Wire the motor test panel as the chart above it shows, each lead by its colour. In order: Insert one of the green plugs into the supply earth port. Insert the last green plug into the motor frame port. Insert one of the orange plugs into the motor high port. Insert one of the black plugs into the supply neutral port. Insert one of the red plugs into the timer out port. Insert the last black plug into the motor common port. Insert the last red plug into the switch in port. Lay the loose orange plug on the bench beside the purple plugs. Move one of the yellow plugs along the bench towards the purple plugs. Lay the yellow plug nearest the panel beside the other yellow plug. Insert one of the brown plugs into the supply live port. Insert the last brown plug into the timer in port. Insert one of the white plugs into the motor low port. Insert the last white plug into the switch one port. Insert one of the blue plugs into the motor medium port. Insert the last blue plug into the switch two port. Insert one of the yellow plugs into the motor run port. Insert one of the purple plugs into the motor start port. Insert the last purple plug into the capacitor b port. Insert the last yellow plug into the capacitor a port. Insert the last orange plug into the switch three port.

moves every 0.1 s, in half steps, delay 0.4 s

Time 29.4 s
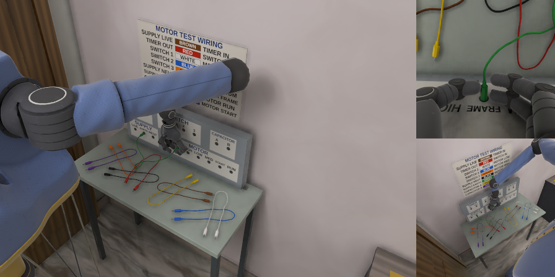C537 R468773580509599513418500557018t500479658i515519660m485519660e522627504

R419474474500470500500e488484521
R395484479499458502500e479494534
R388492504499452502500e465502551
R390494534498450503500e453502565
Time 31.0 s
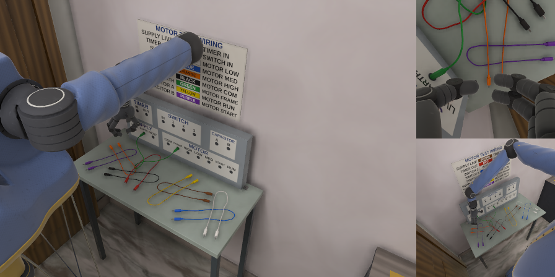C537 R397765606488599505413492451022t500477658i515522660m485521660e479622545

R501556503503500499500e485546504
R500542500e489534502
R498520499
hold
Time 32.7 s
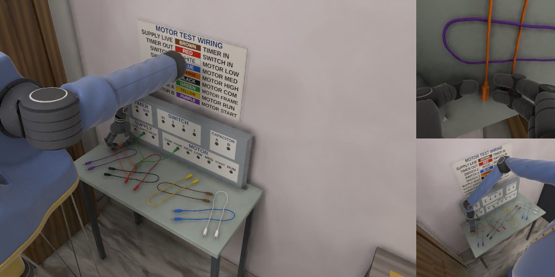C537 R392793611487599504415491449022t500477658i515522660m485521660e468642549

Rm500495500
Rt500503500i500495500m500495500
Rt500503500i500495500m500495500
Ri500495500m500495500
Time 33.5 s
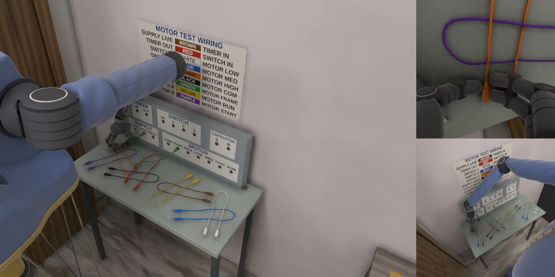C537 R392793611488599504415491448008t500484658i515514660m485514660e468642549

Rt500504499i500500499
R497490501i500500499m500497499
R498480499
R496468495m500497499
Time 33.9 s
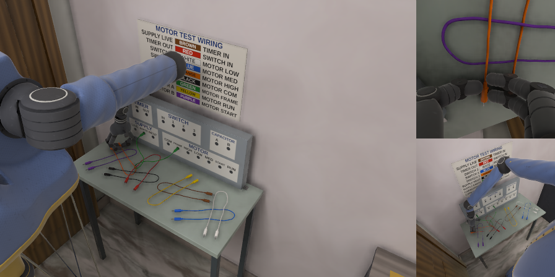C537 R392793611487599504415491448006t500483658i515509660m485514660e468642549

R493460493t500503499i500498499
R493462493m500496498
R494470491t500504498i500497499e501480503
R495482494t500505498m500495498
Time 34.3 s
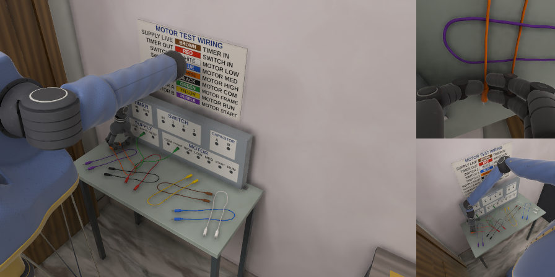C537 R392791611487599504415491449004t500485658i515510659m485513660e470640549

R496492499i500497499
Rt500506497i500496498m500494497
Rm500493497
R499496497t500507496i500495498
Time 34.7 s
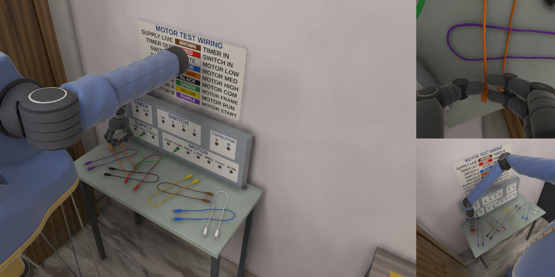C537 R391784609487599504415491449003t500486658i515509659m485513660e471636549

R505484493500502500500m500492497
R513470487500506500500t500508496
R525452481501510498500i500495497m500491496
R538438473501516498500t500509495i500494497
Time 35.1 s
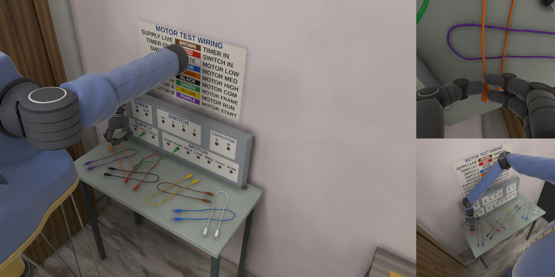C537 R391783609487599504415491448002t500486658i515508659m485513660e471635549

R555434462501522498500t500510494m500490495e566460460
R570440451501528498500i500494496e577458448
R580456446501534498500e579476440
R587476441499536497500t500511493i500493496m500489494
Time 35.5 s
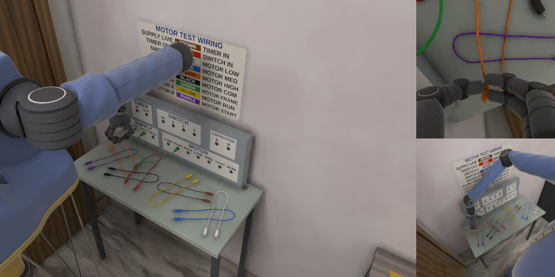C537 R396775606488599506412492454001t500486659i515507659m485513661e480629544

R591494438499536497500e579498430
R592500439502538497500t500512492i500493496m500488494e573498429
R591502438501538496500e568504428
R589502437499536497500e562504426
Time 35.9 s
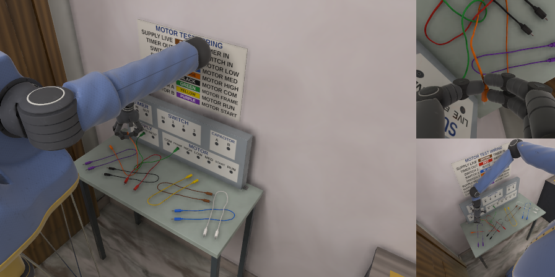C537 R413764595491599510403494475001t500487659i515506659m485513661e498623531

R589506437499536497500t500514491i500492495m500487493e562506424
R591502438501538496500e557502423
R591502438501538496500
R589504440499536494500t500515491i500491495m500486493
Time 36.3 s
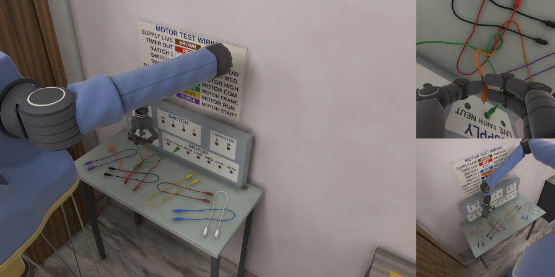C537 R434765582496599513400495504000t500487659i515506659m485513661e514622515

R588506442499536494500e541502429
R585506454501534496500t500516489i500490494m500485492e538496434
R569514477499524497500
R550520501499514497500t500517488i500489493m500483491
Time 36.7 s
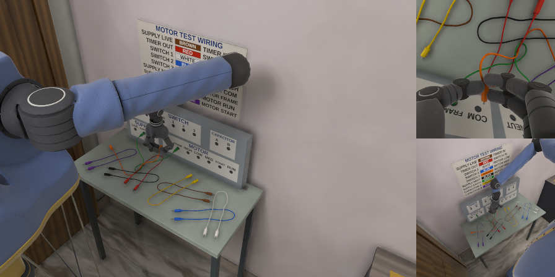C537 R456766568502599514405497532000t500487659i515506659m485513661e527623497

R531522519499508497500
R517516524
R505506513
R499500502t500519487i500488492m500482490
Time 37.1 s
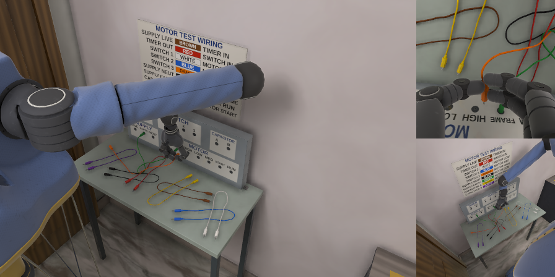C537 R473769561507599513415499552000t500487659i515506659m485513661e532624487

hold
hold
R498496499t500520486i500487492m500480489
R499496502
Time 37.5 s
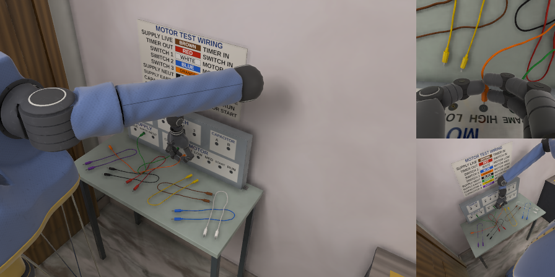C537 R477772565508599513416500554000t500487659i515505659m485513661e531625489

R501496506503500499500
R504496508504500498500
R504498508
R504500508501500498500
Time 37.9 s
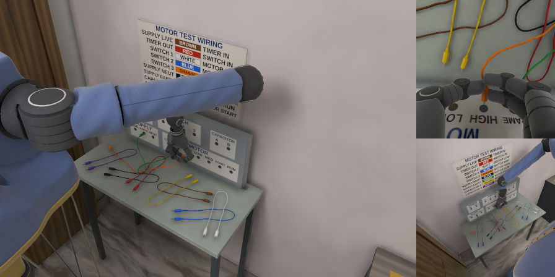C537 R477772565508599513416500554000t500488659i515505659m485513661e531625489

R504504508
R503504509
R505500511
R507496512
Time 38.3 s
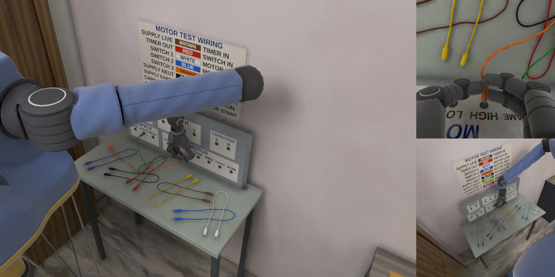C537 R479772567509599514416500554000t500488660i515505659m485513661e531626489

R507496512e495498507
R507496515
R509496516
R507496515
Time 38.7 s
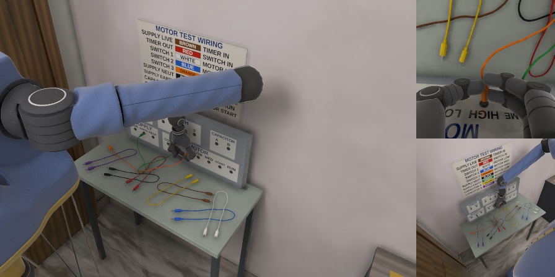C537 R480773569509598515416500554000t500488660i515505659m485513661e531626489

hold
R507496512t500520485i500486491
hold
hold
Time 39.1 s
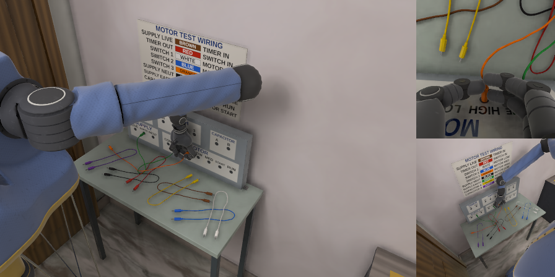C537 R481773570509599514416500554000t500488660i515505659m485513661e530626490

R504496508
R501496503t500514490i500493495m500486492
R500496500t500502496i500505499m500497497
R498496499t500493499i500513501m500505499
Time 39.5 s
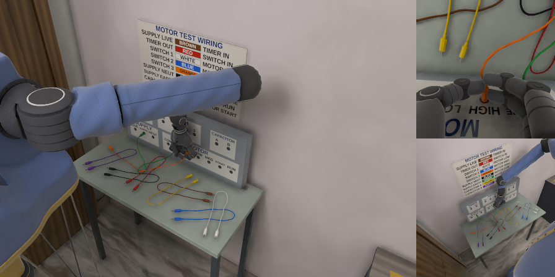C537 R481773570509599514416500554000t500488659i515505659m485513661e530626490

Rt500491499i500513501m500506499
R497492498t500491501i500511501m500506500
R493480495t500497500i500504500m500503500
R488466492500498500500t500498500i500503500m500503500
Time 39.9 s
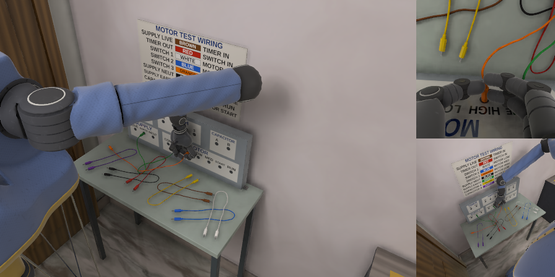C537 R481773570509598515416500554002t500487659i515509659m485514661e531626490

R472460481500492500500e506478492
R451462469500484500500e506478495
R423474460500470500500e500490500
R403486458500458500500e495498514
